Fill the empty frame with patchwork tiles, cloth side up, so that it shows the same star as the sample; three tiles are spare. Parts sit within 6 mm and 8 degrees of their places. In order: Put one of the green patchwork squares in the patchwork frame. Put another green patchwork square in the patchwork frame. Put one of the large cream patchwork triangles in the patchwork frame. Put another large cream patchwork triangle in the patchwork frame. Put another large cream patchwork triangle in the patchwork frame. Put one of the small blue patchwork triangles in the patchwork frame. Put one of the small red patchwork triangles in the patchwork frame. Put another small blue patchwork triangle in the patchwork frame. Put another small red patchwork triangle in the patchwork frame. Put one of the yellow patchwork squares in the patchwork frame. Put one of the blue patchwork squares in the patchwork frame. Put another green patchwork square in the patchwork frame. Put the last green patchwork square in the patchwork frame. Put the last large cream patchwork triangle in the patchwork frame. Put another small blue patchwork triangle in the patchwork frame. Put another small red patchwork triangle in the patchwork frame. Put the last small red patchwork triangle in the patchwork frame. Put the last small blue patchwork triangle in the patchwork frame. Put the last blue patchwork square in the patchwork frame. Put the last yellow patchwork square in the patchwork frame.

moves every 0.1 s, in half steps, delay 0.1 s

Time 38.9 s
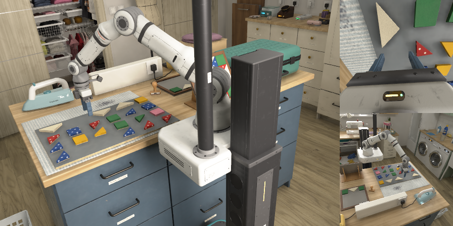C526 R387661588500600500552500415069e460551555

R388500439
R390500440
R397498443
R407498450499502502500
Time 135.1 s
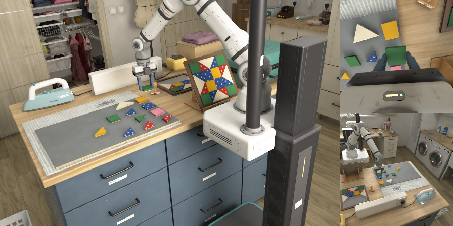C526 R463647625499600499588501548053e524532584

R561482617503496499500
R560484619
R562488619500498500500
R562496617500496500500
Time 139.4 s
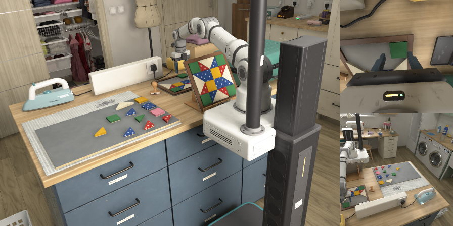C526 R509662722500600500583500556062e543578638

R437452402
R434456398
R435460396
R435464396
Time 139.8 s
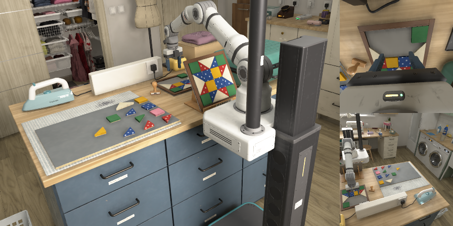C526 R496651702500600500584500555069e538558626

R433470396498502499500
R431478395
R431486395
R431490395
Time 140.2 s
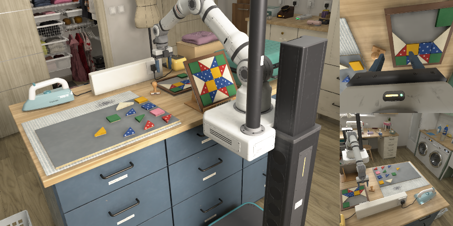C526 R482645679500600500584500554069e533545612

R432496393
R430502393500502500500
R429508394
R431514395
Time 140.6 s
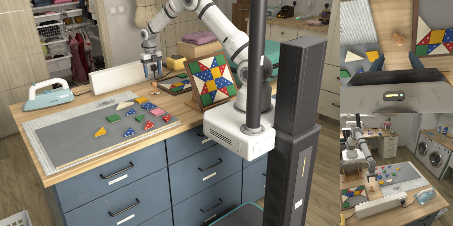C526 R467644656500600500584500554069e526540600

R430516397
R430518397
R430520397
R431522395499502502500
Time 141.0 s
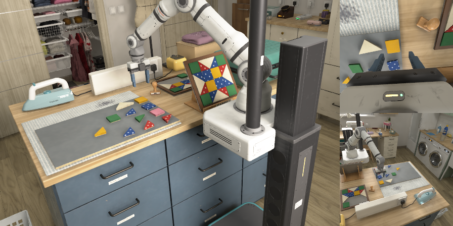C526 R451648633500600500585500553069e518540589

R431522395
R431524395
R430526397
R432530400
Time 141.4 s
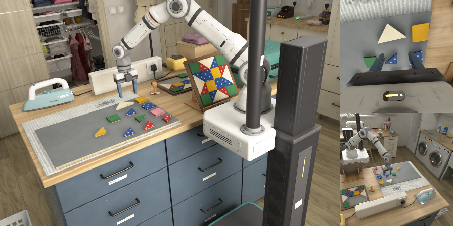C526 R436653610500600500585500553069e509543579

R438528406
R446526417500502500500
R462518440
R477512464
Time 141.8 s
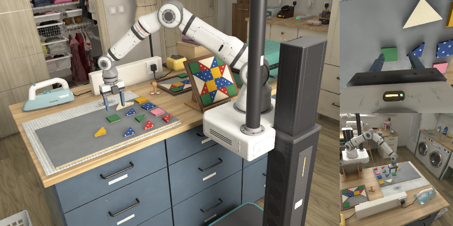C526 R423659589500600501585500552069e500551569

R488504485
hold
hold
hold
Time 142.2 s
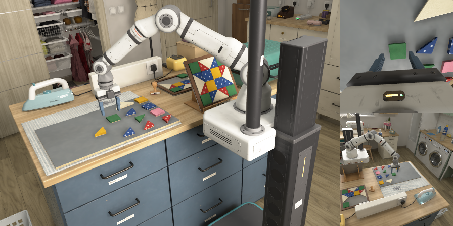C526 R420660584500600500585500552069e498553567

hold
R504516499
R508532501
R506538500
R502534501498500499481
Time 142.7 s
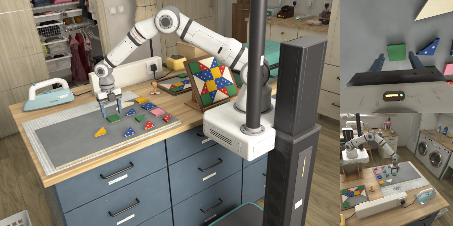C526 R421665584500600500585500552069e497554567

R500522500
R502510501500500500500
R502502501
hold
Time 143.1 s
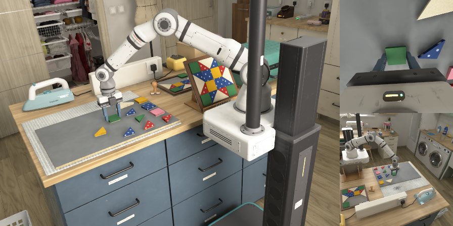C526 R421669584500600500585500552054e496557568

hold
hold
R500500500500500500496
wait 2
R500484500
R501468504
R515456524
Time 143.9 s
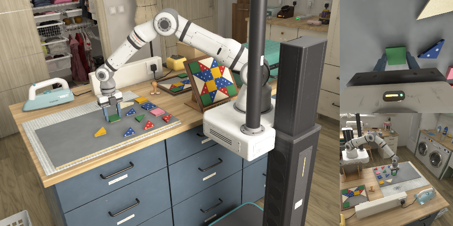C526 R421668584500600500585500552053e496556568

R529452550
R544454579
R556460598500498500500
R562464607
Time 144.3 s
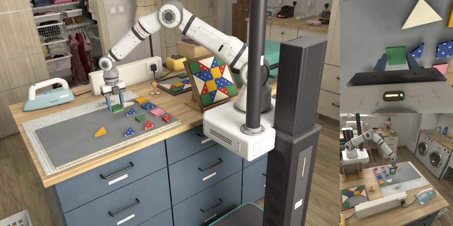C526 R426658595500600500585500552053e502549572

R563466609
R563468609
R563470611
R563472611501498498500
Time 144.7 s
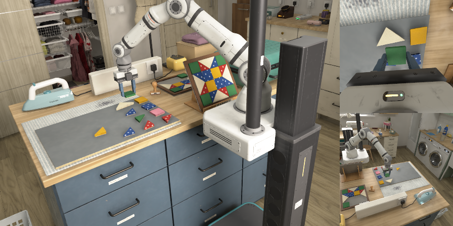C526 R440651618500600499585501553053e511543583

R565476610
R564478612
R563478611502498501500
R564482612
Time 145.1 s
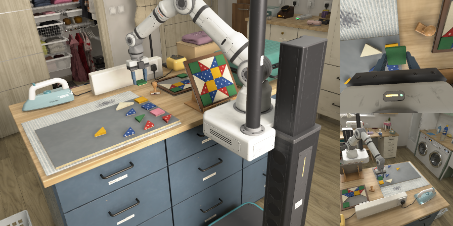C526 R454645643500600499584500554053e519542594

R564486612
R564492612
R563500611500498500500
R561518610
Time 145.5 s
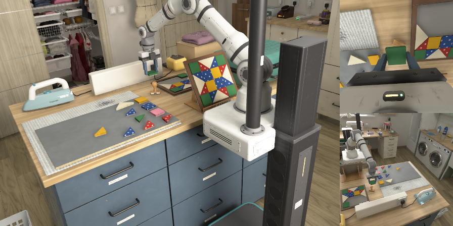C526 R468642668500600500584500554053e526545606

R556538607
R546552597
R539556582
R527544556
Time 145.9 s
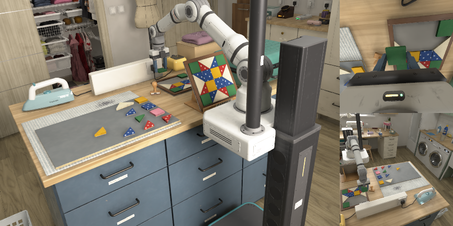C526 R479649691500600499583501555053e530557620

R516526533
R505510515
hold
hold
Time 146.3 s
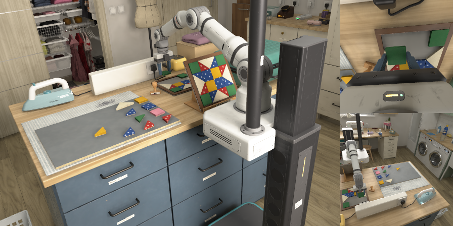C526 R484656699500600500583500555053e531565626

hold
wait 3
R501498498
hold
hold
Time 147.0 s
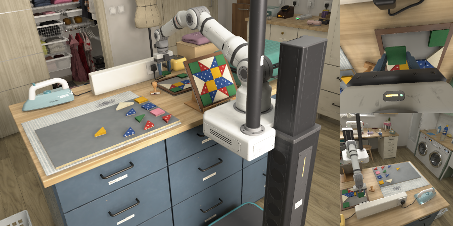C526 R484656699500600500583500555053e531565626

hold
R490512503
R481524506
R475536506
R475542506
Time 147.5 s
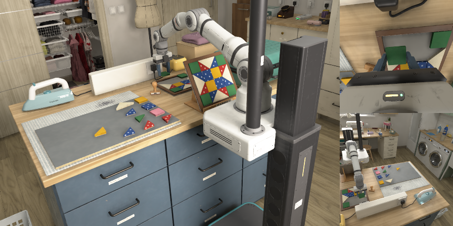C526 R482659700500600500583500555053e529568627

R479544505
R483540505
R492530504
R497520501
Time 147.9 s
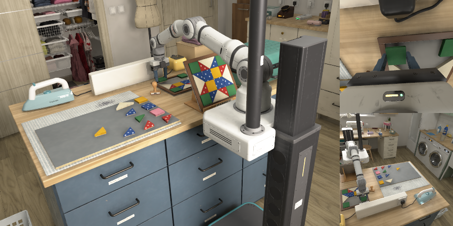C526 R477668701500600500583500555053e526578629

R496510501
R494504500500500500510
R494502500500500500509
R498500499
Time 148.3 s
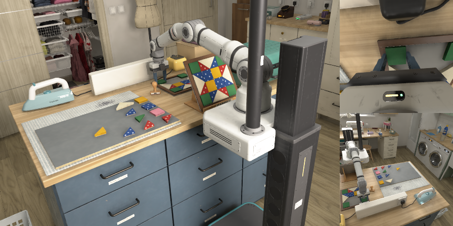C526 R476671701500600500583500555053e525580629

hold
hold
hold
R500482500
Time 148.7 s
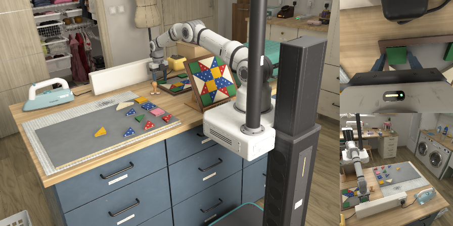C526 R475671701500600500583500555062e525581629

R499466497
R487454483500492500500
R470456460500480500506
R444470431500466500500
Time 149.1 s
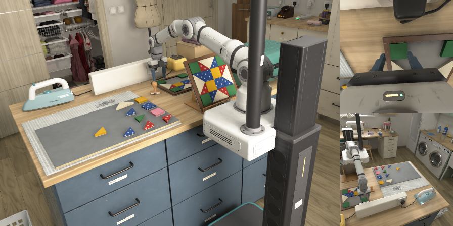C526 R473664699500600500581500559062e525577628

R426488410500454500500
R420498397500444500500
R423502392500436500500
R434502392500428500500
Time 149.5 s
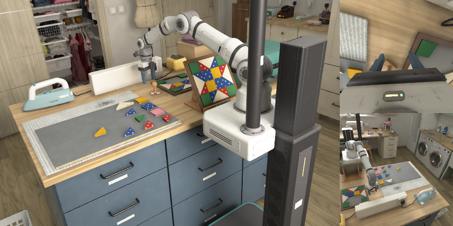C526 R458661679500600500554500584068e518568618

R442500395500424500500
R441498392500422500500
R436498386498424499500
R433496383498426499500
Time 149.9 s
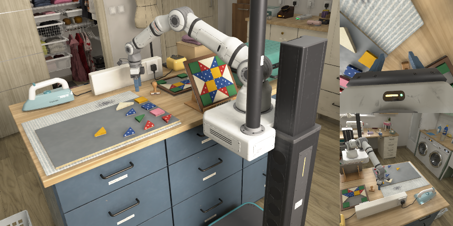C526 R444661655500600501499499600068e511561605

R436496382499430502500
R440496388499436502500
R446494400500444500500
R459498428500460500500
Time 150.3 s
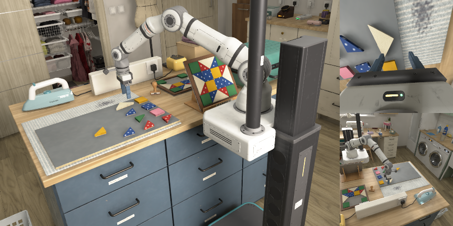C526 R431661630500600500451500587068e504558592

R475498457498476499500
R490498481498488499500
R498500495
hold
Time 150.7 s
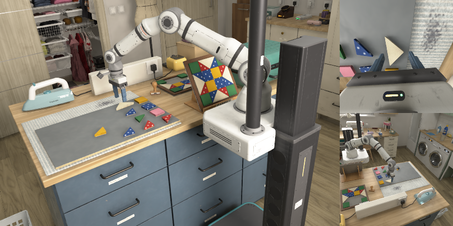C526 R426660622500600500437500577068e501559587

hold
hold
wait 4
R506516500
R508532501
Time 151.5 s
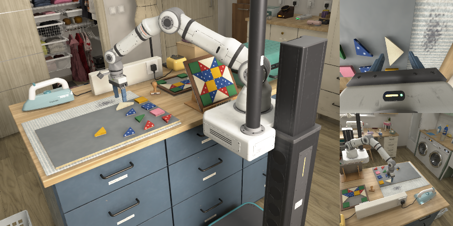C526 R426661622500600500437500578068e501559587

R506540500
R503536499500500500478
R503524499
R500510500
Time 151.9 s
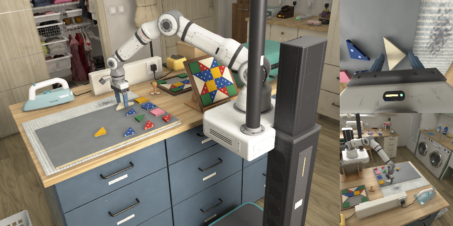C526 R427669622500600500437500578068e500562588

hold
hold
hold
hold
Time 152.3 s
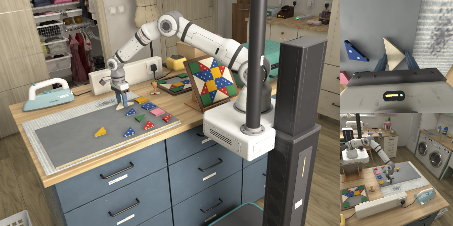C526 R427669622500600500437500578050e499562588

hold
R500498500500500500496
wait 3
R500484500
R505466504500504500500
R520450522499524502500
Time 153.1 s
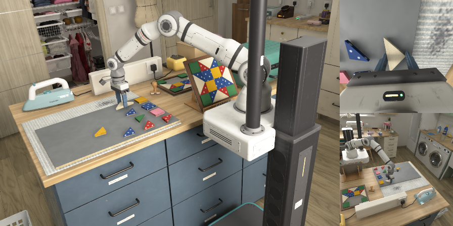C526 R427668622500600500437500578050e499562588

R536446542500546500500
R551450560500562500500
R559456567500572500500
R561458568500578500500
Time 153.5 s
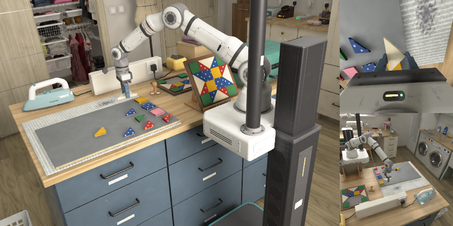C526 R432658629500600500457500590050e506554591

R559460567501580498500
R554464568501580498500
R554468568500578500500
R554470568500578500500
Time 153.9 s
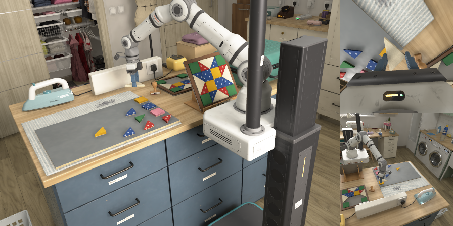C526 R447649646500600500522500598050e514548597

R553474567500578500500
R550480569501578498500
R552484569501580498500
R554490568500580500500
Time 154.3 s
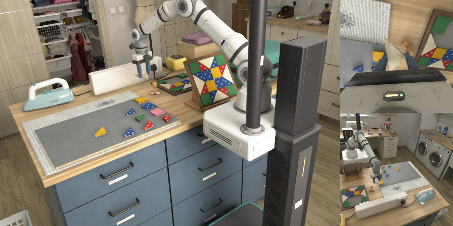C526 R458643661500600500573500569050e521547603

R554494568500578500500
R554500568500578500500
R554508570500580500500
R557514573500580500500
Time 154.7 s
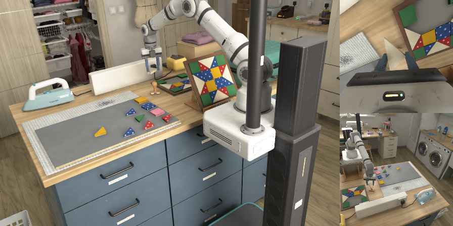C526 R470642676500600500599500516050e527549611

R559522574501578498500
R562532577501578498500
R564538578502578501500
R565542574502574501500
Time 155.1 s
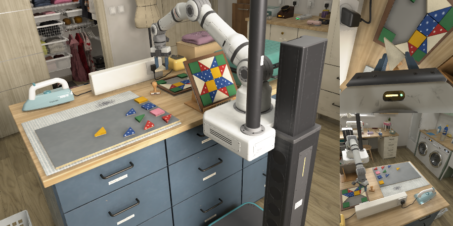C526 R483647692500600499590499457050e532556620

R561540566500566500500
R544530549500548500500
R527518531502530501500
R514508514503514499500
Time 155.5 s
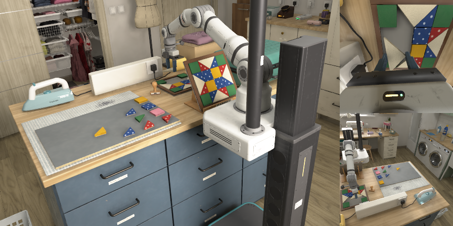C526 R495655706499600499560500420050e537565629

hold
hold
hold
hold
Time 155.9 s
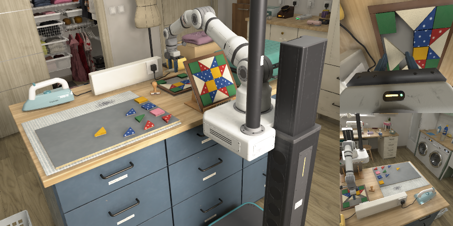C526 R497656708500600500555500416050e537566630

hold
R496510505
R490524511
R488536515
R488540515
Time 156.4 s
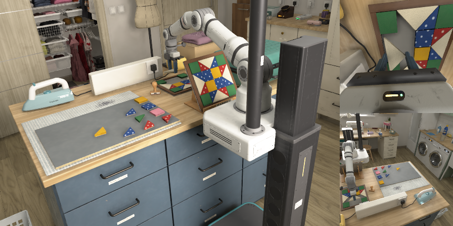C526 R496659709500600500555500416050e537569631

R490542511
R493540508
R496530505
R499520502
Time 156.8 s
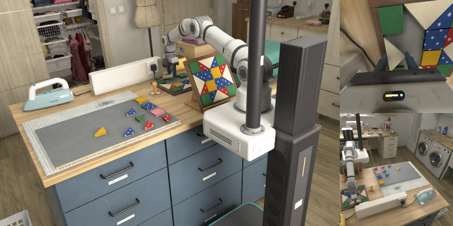C526 R494668712500600500555500416050e535578634

R499512502
R499504504500500500512
hold
hold
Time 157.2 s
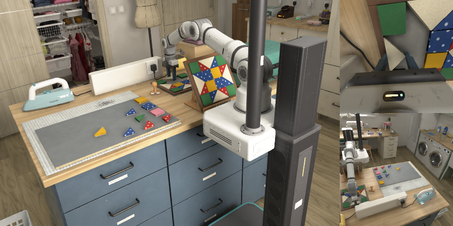C526 R493671713500600500555500417050e534581635

hold
hold
hold
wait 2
R500484500
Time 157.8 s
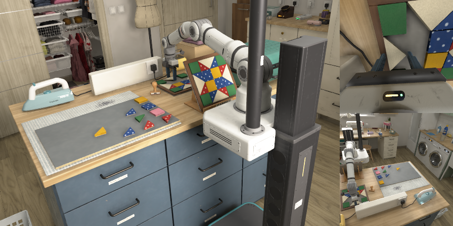C526 R493671713500600500555500416062e534581635

R499466497
R496450482500498500500
R491440459500496500490
R482440426500492500500
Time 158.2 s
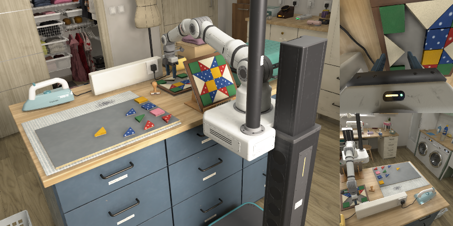C526 R493665711500600500555500417062e535576633

R474444400500488500500
R469450383500486500500
R470452381498486499500
R470458381498488499500
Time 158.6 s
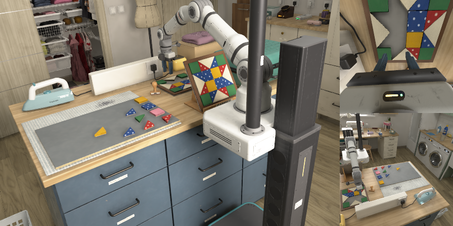C526 R488653692500600501562501422052e534554620

R468464381498488499500
R465474375500486500500
R465484375500484500500
R464496375498484499500
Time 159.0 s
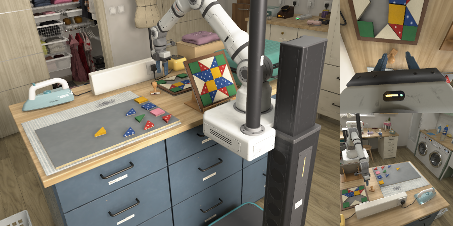C526 R481645665500600501570501428052e533538604

R463504377497486501500
R463512377497486501500
R463514377498484499500
R463518377500484500500
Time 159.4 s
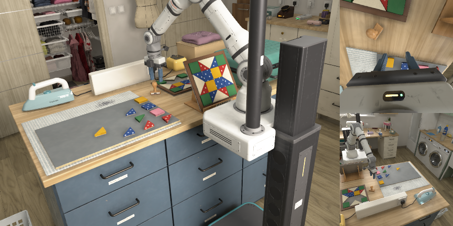C526 R474645641499600500576501436052e531531590

R462518379500486500500
R463518377498486499500
R462520379498484499500
R462520379499484502500
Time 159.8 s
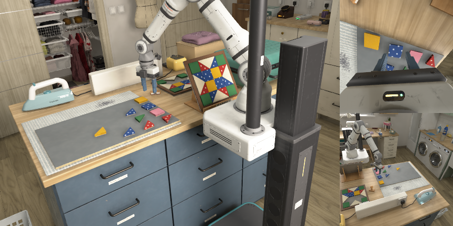C526 R465650611500600500584500446052e526528578

R463520377499486502500
R463520377500486500500
R462520379498484499500
R462520379497484501500
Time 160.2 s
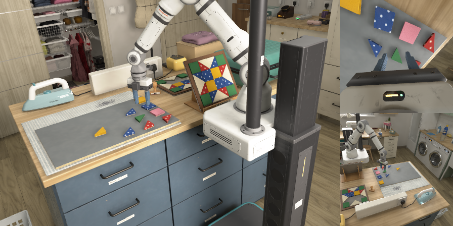C526 R457654584500600501590500456052e520529566

R464520379497484501500
R466518386500486500500
R468516399500488500500
R477512428497492501500
